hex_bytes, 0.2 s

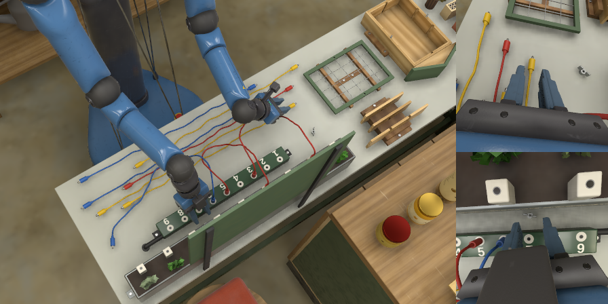R 3 1545 416, 26 91 -33, -76 -2 -65, 36. L 269 1563 796, 64 64 42, 55 0 -83, 26. Base. Camera 1620, 5 93 37, 100 -6 0

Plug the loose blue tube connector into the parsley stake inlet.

7B48B26F382A74B66B9E3800800800800800800BA6800800800
